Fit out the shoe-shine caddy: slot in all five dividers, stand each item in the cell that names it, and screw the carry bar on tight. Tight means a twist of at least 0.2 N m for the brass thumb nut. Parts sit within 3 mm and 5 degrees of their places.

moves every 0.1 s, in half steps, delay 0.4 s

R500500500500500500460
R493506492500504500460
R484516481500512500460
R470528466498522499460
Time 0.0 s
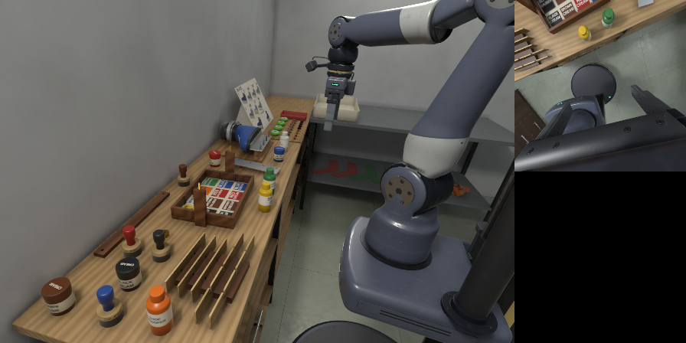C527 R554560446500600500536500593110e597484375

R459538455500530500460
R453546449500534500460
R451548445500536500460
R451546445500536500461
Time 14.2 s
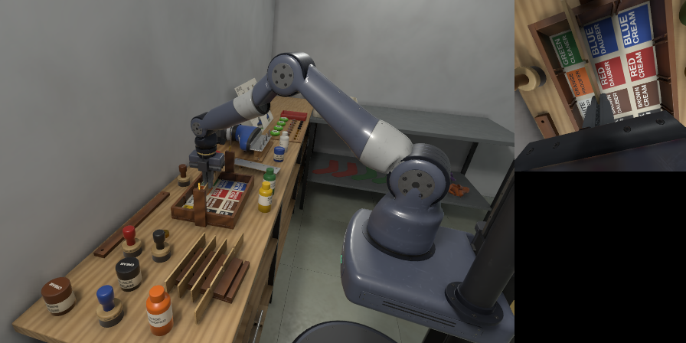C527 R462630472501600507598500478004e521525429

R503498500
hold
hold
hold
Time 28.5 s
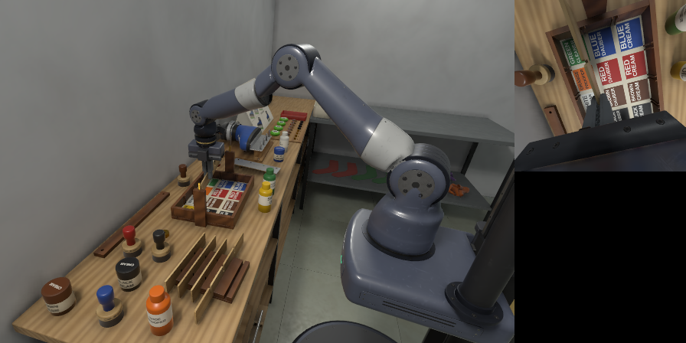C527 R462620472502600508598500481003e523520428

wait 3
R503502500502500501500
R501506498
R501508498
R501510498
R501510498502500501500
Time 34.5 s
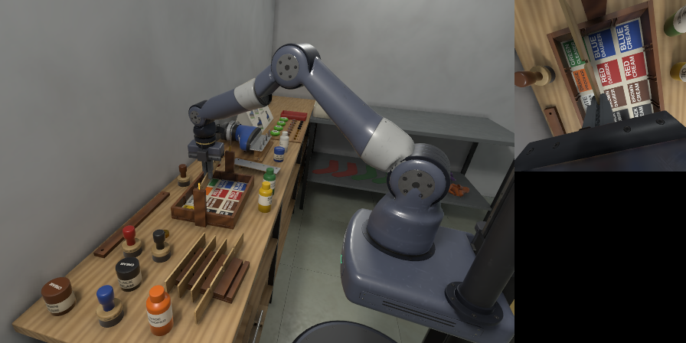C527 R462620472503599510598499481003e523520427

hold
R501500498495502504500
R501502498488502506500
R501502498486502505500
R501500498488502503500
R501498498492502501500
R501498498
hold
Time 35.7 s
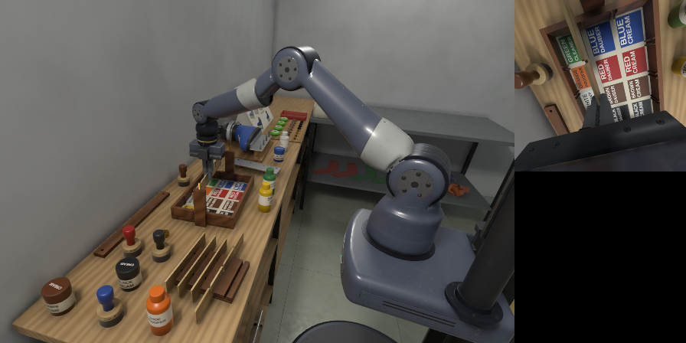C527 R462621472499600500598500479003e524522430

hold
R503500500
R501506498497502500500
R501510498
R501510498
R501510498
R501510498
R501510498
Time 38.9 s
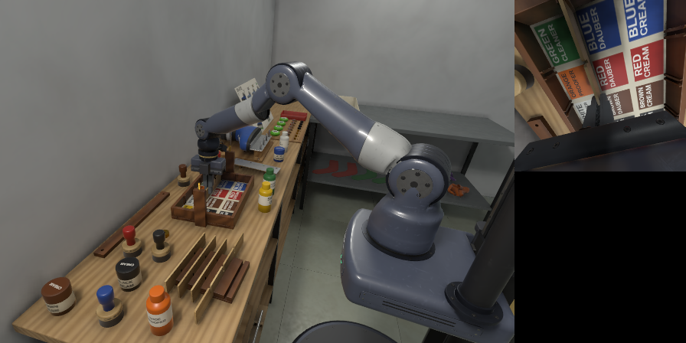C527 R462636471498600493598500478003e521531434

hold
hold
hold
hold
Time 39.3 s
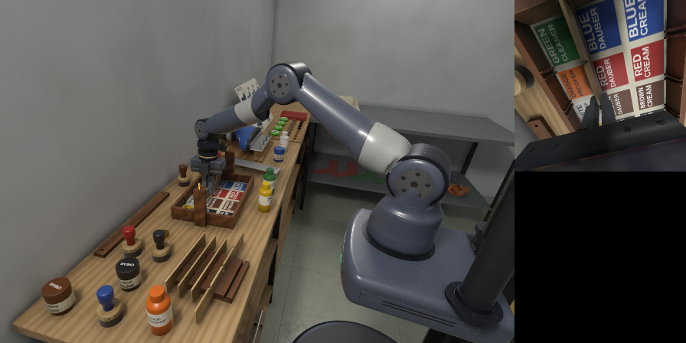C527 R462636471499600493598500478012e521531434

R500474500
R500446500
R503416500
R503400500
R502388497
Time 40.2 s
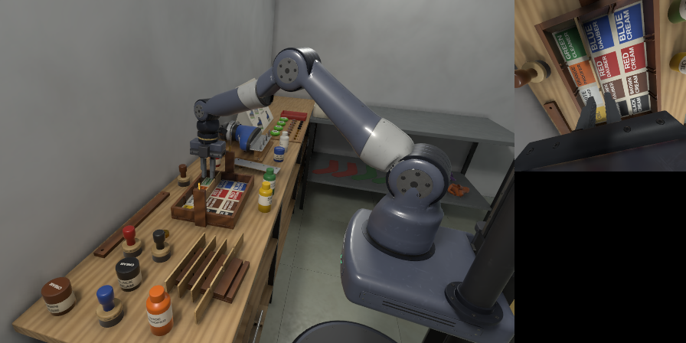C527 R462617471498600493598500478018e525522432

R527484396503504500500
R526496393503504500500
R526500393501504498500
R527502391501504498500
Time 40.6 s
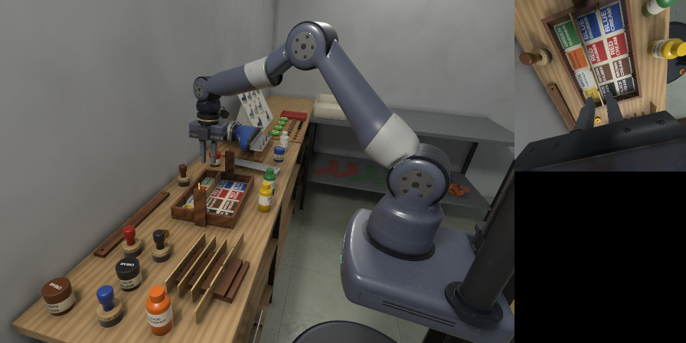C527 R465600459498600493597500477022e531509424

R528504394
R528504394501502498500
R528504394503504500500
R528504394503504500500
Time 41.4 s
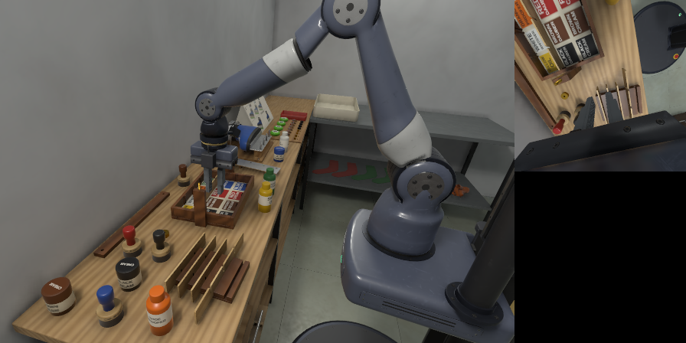C527 R475601413499600498596500471022e541492399

R522546412500504500500
R516566445
R508576476500500500500
R504562495
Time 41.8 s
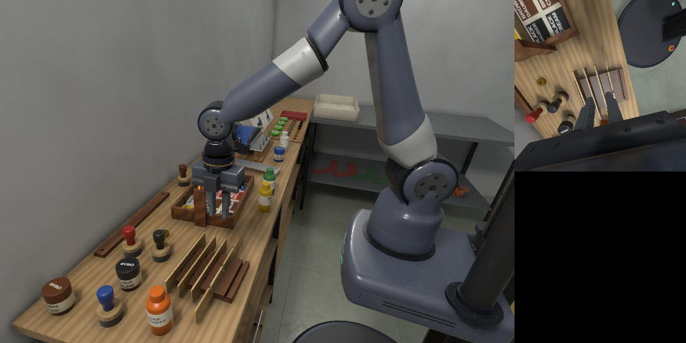C527 R480604389500600499595500469022e544489389

R503538500
R502520501
R502510501
hold
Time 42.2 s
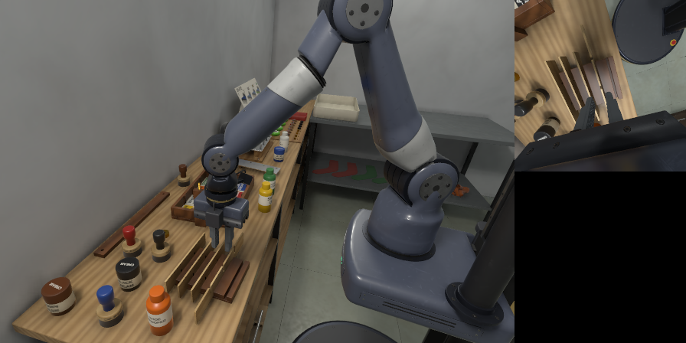C527 R483618379500600500595500467022e537493383

hold
hold
hold
hold
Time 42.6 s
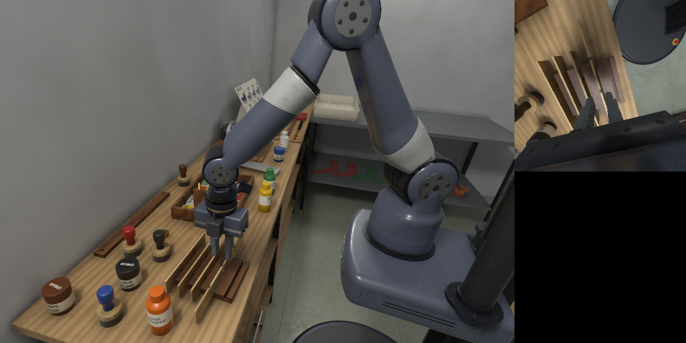C527 R483623379500600500595500467022e533496382

R500498503
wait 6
R503518502
R503538502
R504550501501500498500
R504550501
R502540501
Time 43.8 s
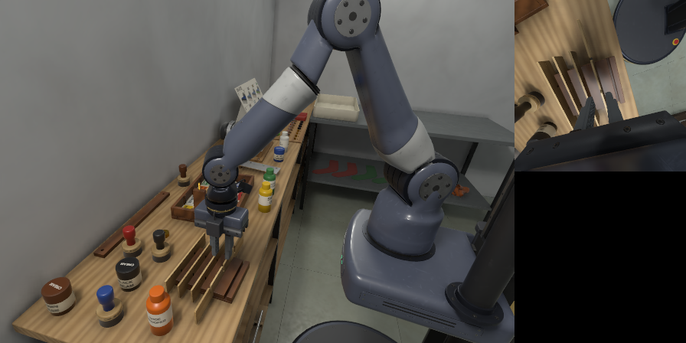C527 R483623379500600500595500467022e533496382

R502524501
R502512501
R502508501
R502502501
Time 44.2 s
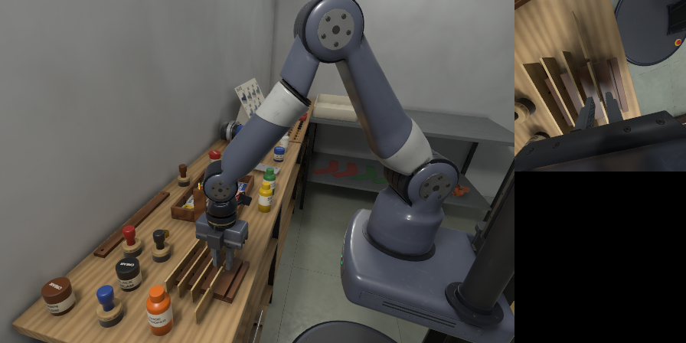C527 R483633379501600500595499468022e527501382

hold
R503498500499500502478
hold
hold
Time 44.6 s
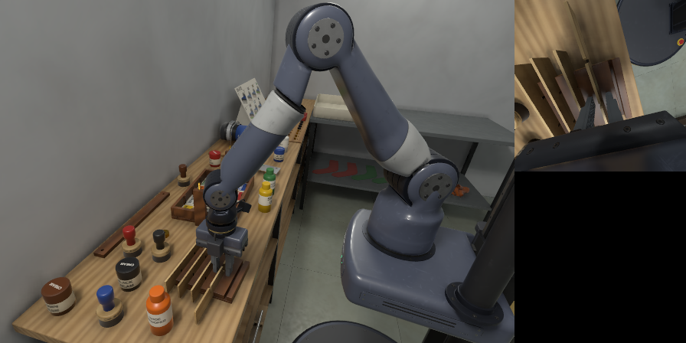C527 R483637379501600500595499467022e524504382

hold
hold
hold
hold
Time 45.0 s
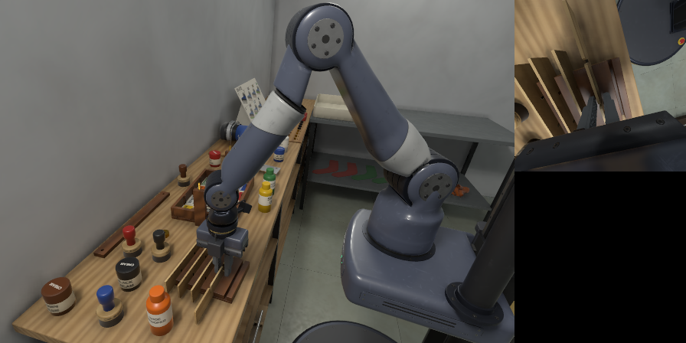C527 R483637379500600500595500467011e524504382

hold
R500476503
R501452508
R500438534
R497436565503498500500
R495448588503496500500
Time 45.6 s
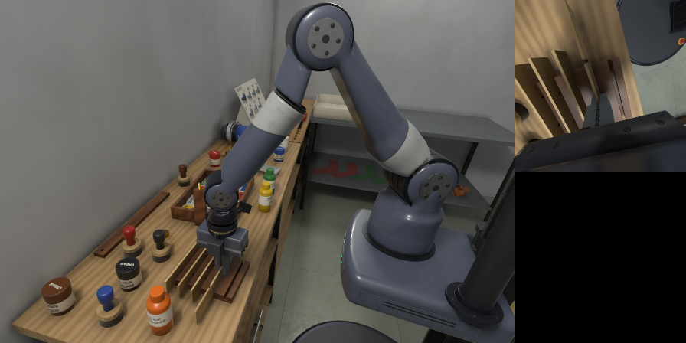C527 R483636379500600500595500468003e524504382

R496466601503496500500
R495482605501496498500
R495488605503496500500
R494492607504496498500
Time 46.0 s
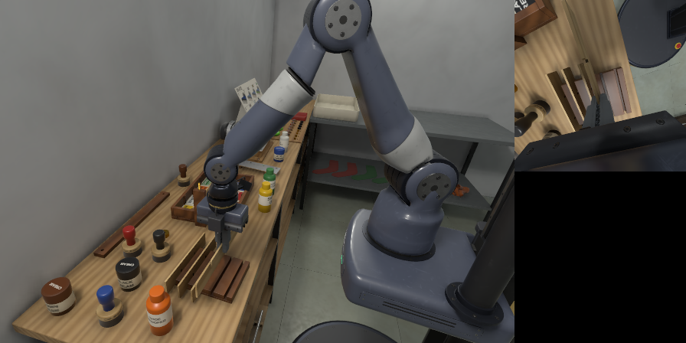C527 R483623389500600501595500468003e532497386

R494492607504496498500
R494494607503496500500
R494494607503496500500
R494492607503496500500
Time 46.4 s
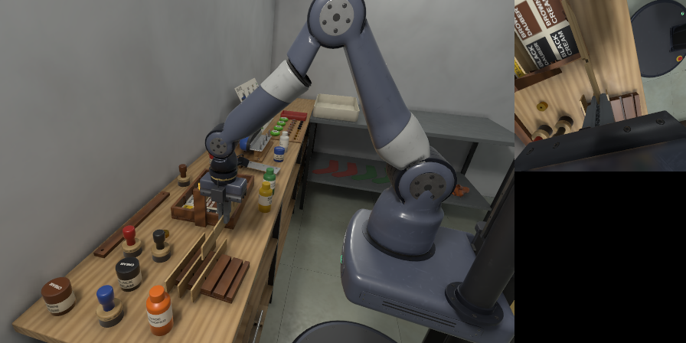C527 R481620411501600502596500471003e534496397

R495492605503496500500
R495494605503496500500
R495498605504496501500
R494502597
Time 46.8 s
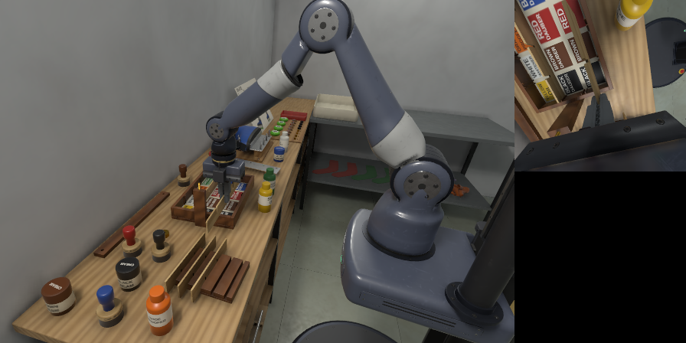C527 R480618435502600503597499474003e534499408

R497508582502498501500
R497512555
R500514530503498500500
R500510510
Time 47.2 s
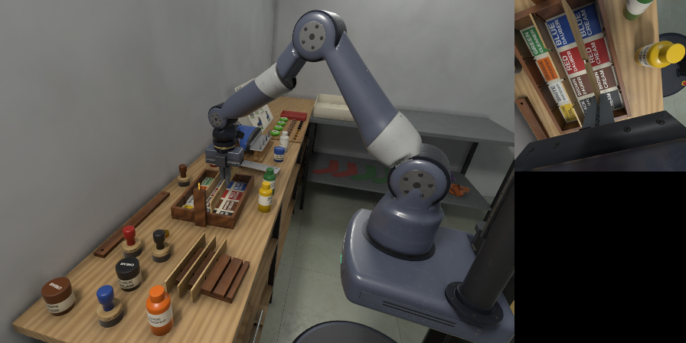C527 R478618458502600505597500477003e533504419

R500506503
hold
hold
hold
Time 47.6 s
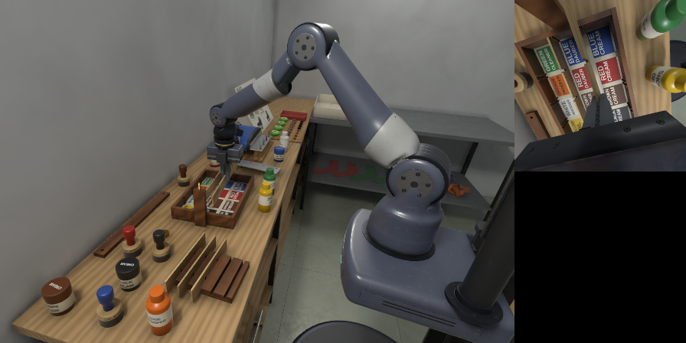C527 R478621468502600506598500479003e532509426

hold
hold
R502498497
hold
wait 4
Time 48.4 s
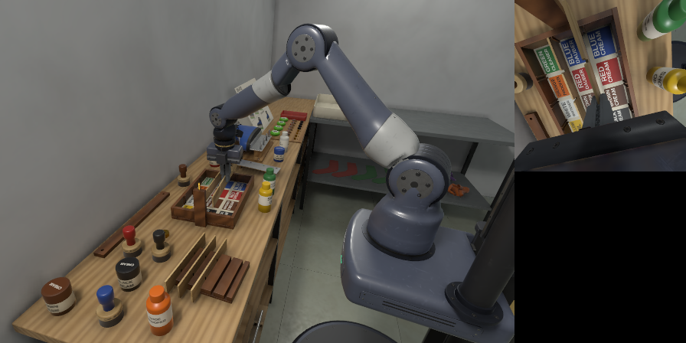C527 R477621468502600506598500479003e531510426

hold
R503502500
R503506500499500502500
R501510498
R500510500
R501510498500502500500
R501510498
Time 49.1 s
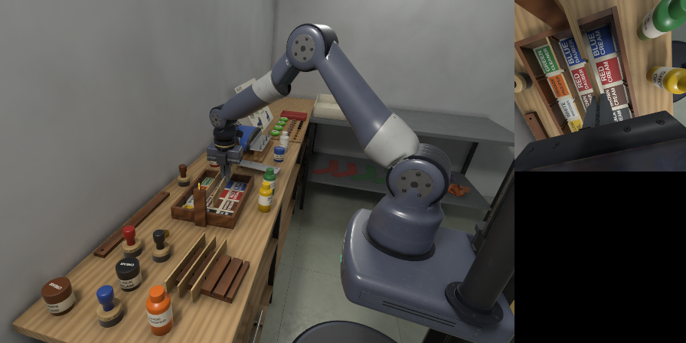C527 R478622468502600506598500479003e531510426

R501510498
R501510498
R502508497
R501504496
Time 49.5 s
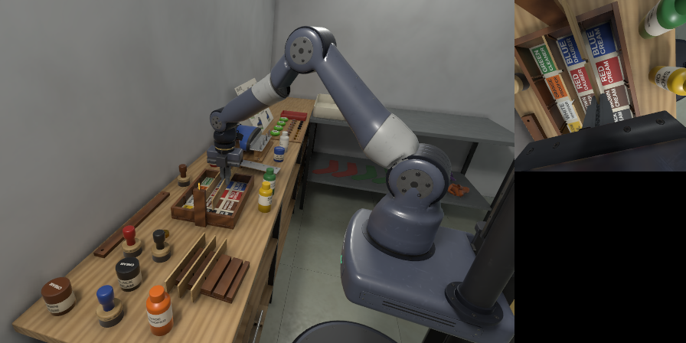C527 R477624468501600506598500478003e530511427

R501504496497500500500
R501508498494500501500
R502510501493500502500
R502510501493500502500
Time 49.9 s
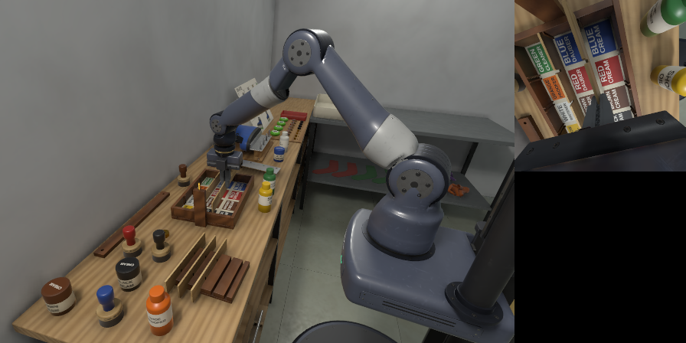C527 R477626468501600506598500478003e530513427

R503510500493500502500
R503510500
R502508501
R502510501
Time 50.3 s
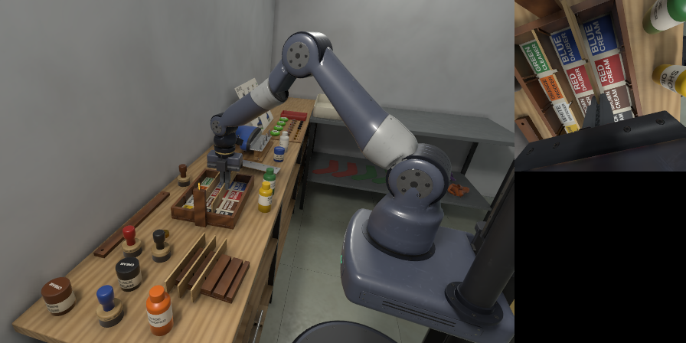C527 R477628468500600502598500478003e529514429

R503510500
R503510500
R503510500
R501510498
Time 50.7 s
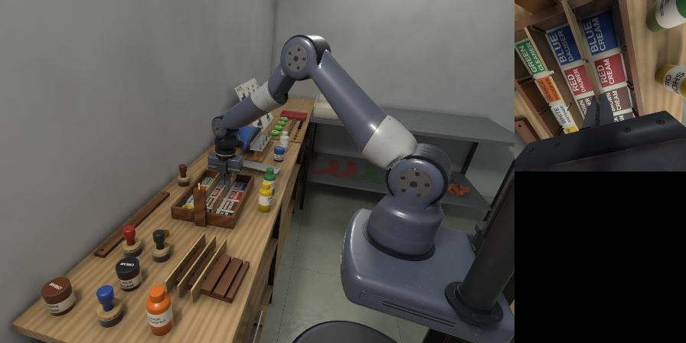C527 R477631468500600499598500478003e529516430

R501508498
R501508498
R502510501
R502508501
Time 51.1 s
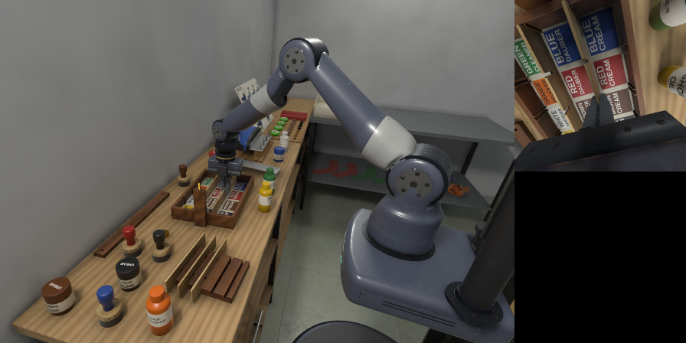C527 R477633468500600499598500478003e528517431

R503502500
hold
hold
R501502498500500500515
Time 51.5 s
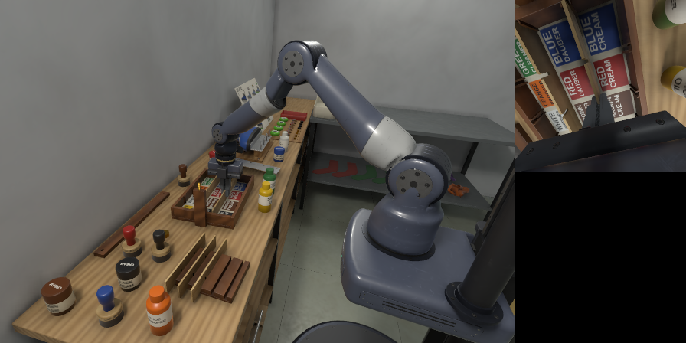C527 R477636468500600500598500478003e527519431

hold
hold
hold
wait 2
R503472500
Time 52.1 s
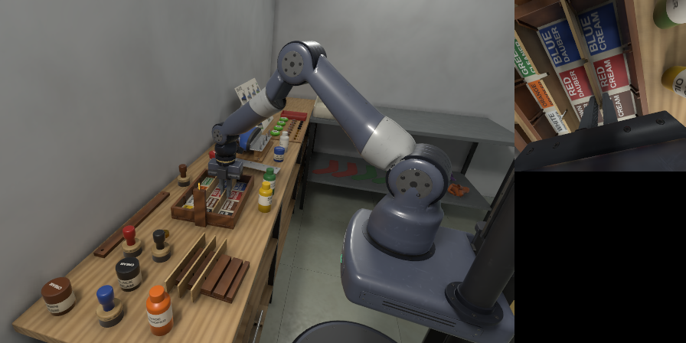C527 R477636468500600500598500478016e527519431

R502446497
R503420490
R500412473498502499504
R499428440
R501454411500502500500
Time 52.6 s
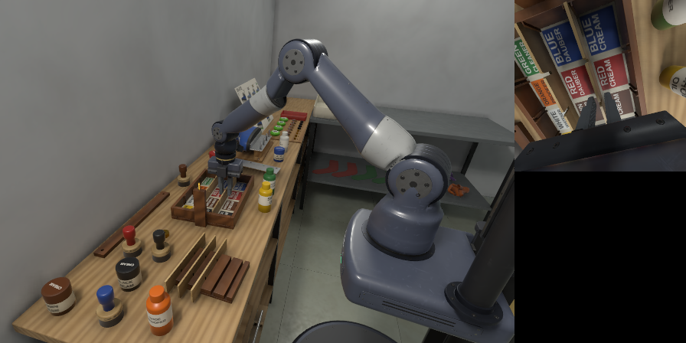C527 R477632468499600500598501478018e528518431

R501478394500504500500
R500492391500504500500
R500500391500504500500
R500502391500504500500
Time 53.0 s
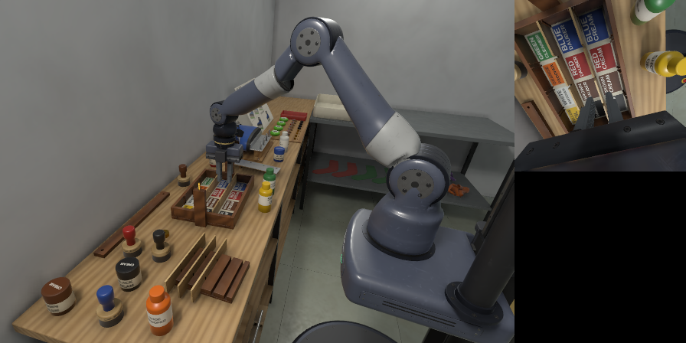C527 R477617458500600499597500477022e533507424

R500504388500504500500
R500506391498504499500
R500504391498504499500
R500504391499504502500
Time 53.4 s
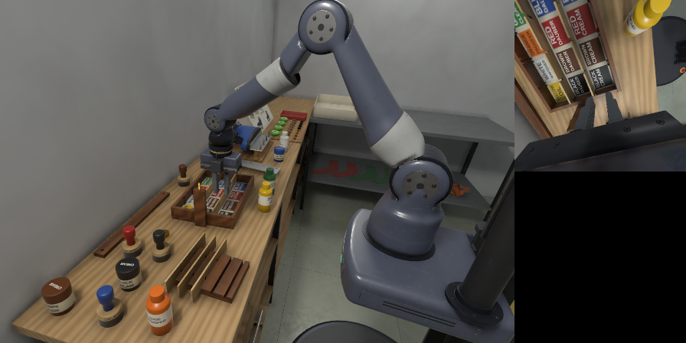C527 R477615435500600500597500474022e534500411

R500506391499504502500
R501510394500504500500
R498514402500504500500
R500518416
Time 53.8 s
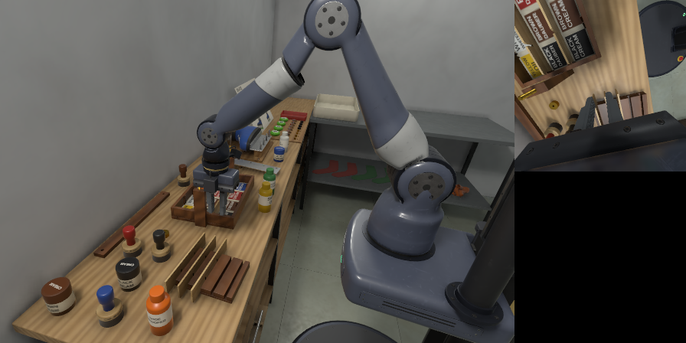C527 R476616410500600500596500471022e534497399

R501518441497502500500
R501518468
R501512488
R502506497
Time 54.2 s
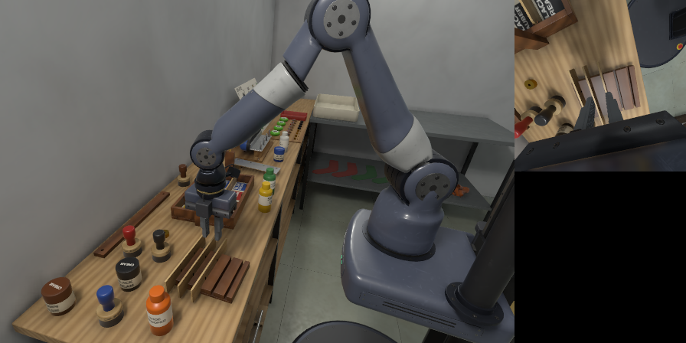C527 R476619388500600501595500468022e532497388

R502502501
hold
R502500501
hold
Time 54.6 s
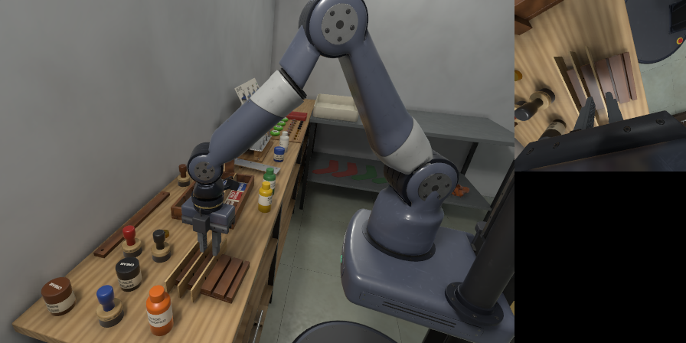C527 R475623381500600500595500468022e530499384

hold
hold
hold
R502498504
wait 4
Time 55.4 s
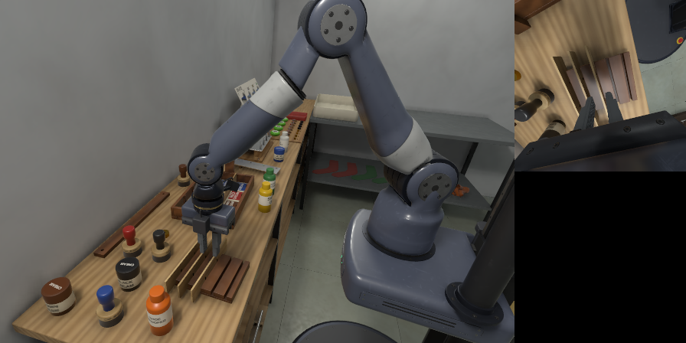C527 R475623381500600499595500468022e529499384

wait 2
R503518500
R503538500503500500500
R503548500
R503548500
R502538501
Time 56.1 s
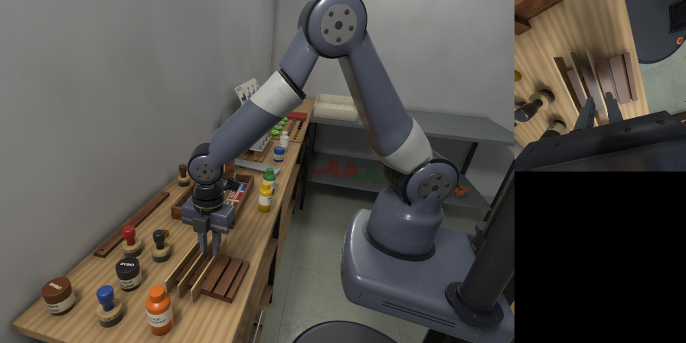C527 R475623382500600499595500468022e530499384

R502524501
R502512501
R502506501
hold
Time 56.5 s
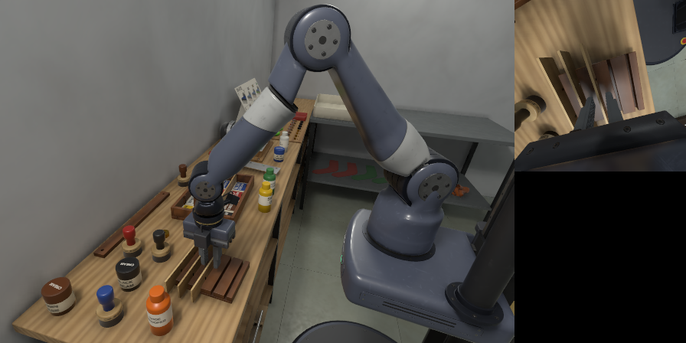C527 R476634382500600501595500468022e524504383

hold
R502498501500500500478
hold
hold
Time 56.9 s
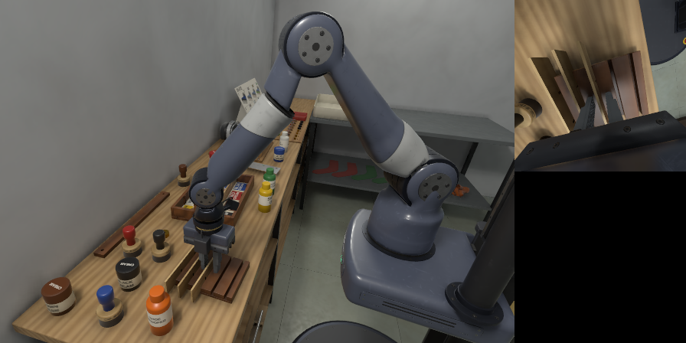C527 R476637382500600501595500468022e522507383

hold
hold
hold
hold
hold
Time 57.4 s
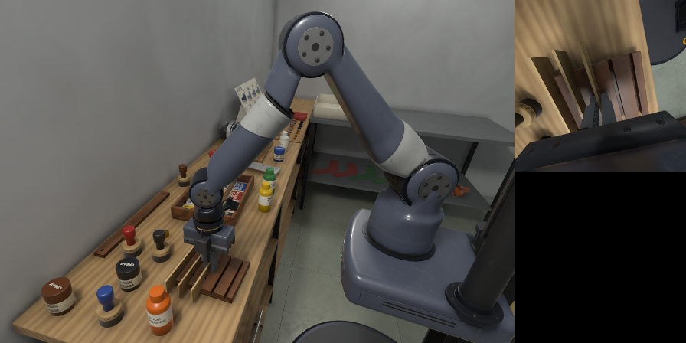C527 R476637382500600501595500468004e522507383

R502474501
R502446501
R502416501
R503398500
R503388500
R502390504500502500500
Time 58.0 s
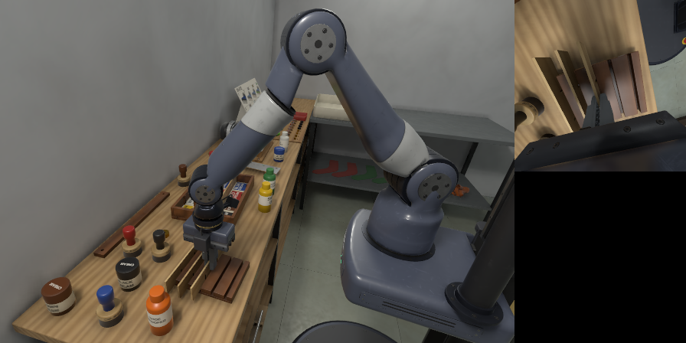C527 R475633382500600501595500468003e523506383

R498400526500512500500
R497414548501522498500
R496446566501530498500
R496472576501536498500
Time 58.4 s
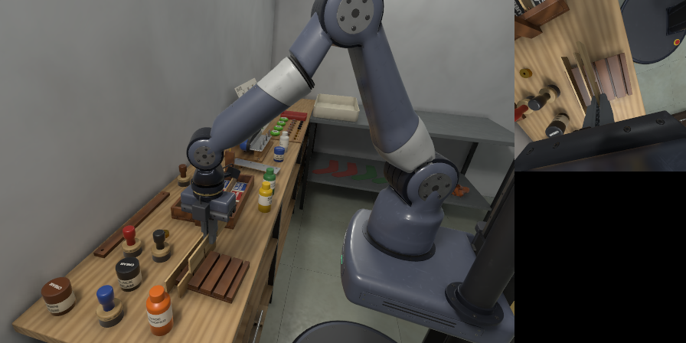C527 R476611382500600501595500467003e535495384

R495488581501538498500
R495494581503538500500
R497496579504538498500
R497496579504538498500
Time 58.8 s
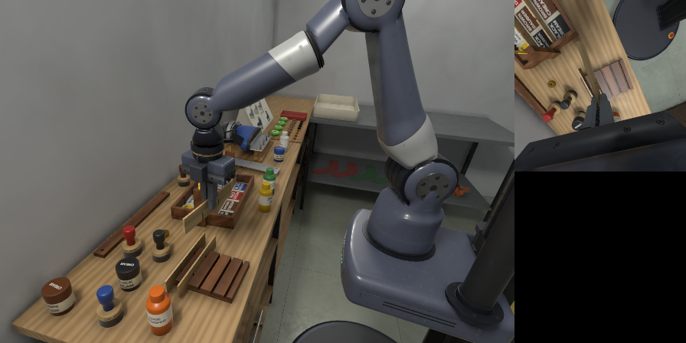C527 R475596393501600501587500451003e544489388

R497496579503536500500
R495498581503536500500
R495498581501538498500
R497496579501538498500
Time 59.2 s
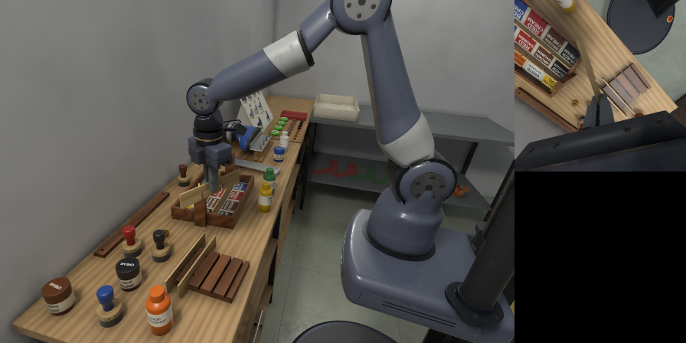C527 R474595410503600502569500428003e543490394

R497496579501538498500
R495496578501538498500
R497496579502538497500
R497496579502538497500
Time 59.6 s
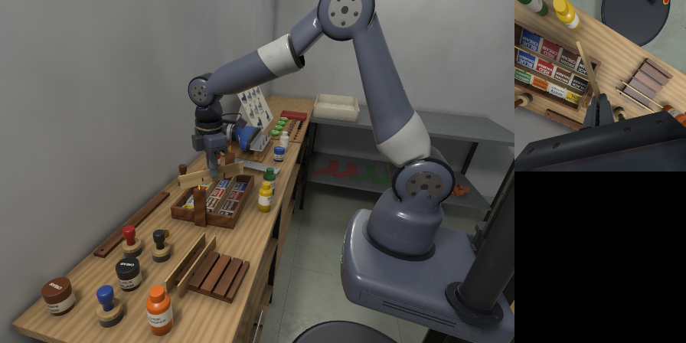C527 R472594427504600502547500411003e540493402

R497498579501536498500
R497498579501536498500
R497506579501538498500
R496520574501536498500
